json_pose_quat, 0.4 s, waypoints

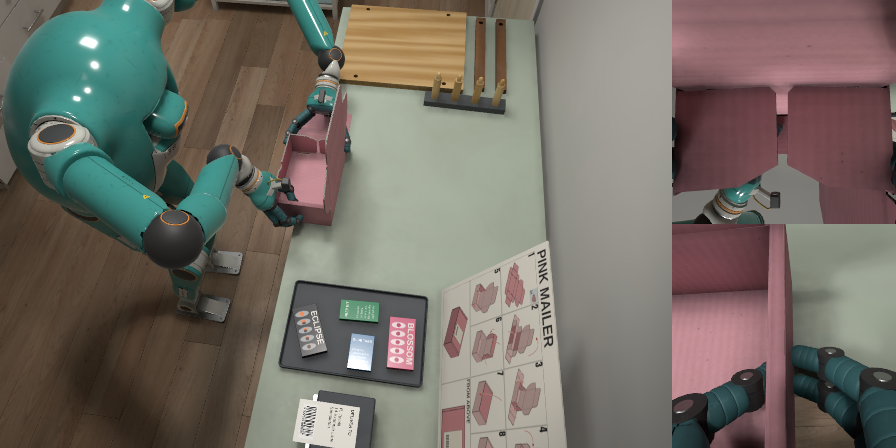R 460 -123 36, 56 5 -83, 3 -100 -4, 4, tips 0 -9 142, 12 12 145, -12 12 144. L 477 81 46, -2 -93 -37, 100 -4 6, 126, tips 0 78 142, 12 -79 143, -12 -78 143. Base. Camera 692 -752 1095, -11 50 -86, 99 16 -3
{"right": {"position": [0.460, -0.123, 0.036], "rotation": [0.023, -0.956, -0.007, -0.292], "gripper": 0.004, "thumb": [0.000, -0.009, 0.142], "index": [0.012, 0.012, 0.145], "middle": [-0.012, 0.012, 0.144]}, "left": {"position": [0.477, 0.081, 0.046], "rotation": [0.405, 0.610, 0.560, -0.386], "gripper": 0.126, "thumb": [0.000, 0.078, 0.142], "index": [0.012, -0.079, 0.143], "middle": [-0.012, -0.078, 0.143]}, "base": [0.000, 0.000, 0.000]}

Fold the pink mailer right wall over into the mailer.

{"right": {"position": [0.461, -0.122, 0.035], "rotation": [0.025, -0.956, -0.007, -0.293], "gripper": 0.000, "thumb": [0.000, 0.007, 0.134], "index": [0.012, -0.005, 0.137], "middle": [-0.012, -0.007, 0.136]}, "left": {"rotation": [0.407, 0.608, 0.566, -0.379], "gripper": 0.125, "thumb": [0.000, 0.056, 0.149], "index": [0.012, -0.055, 0.149], "middle": [-0.012, -0.059, 0.148]}, "base": [0.000, -0.001, -0.001]}
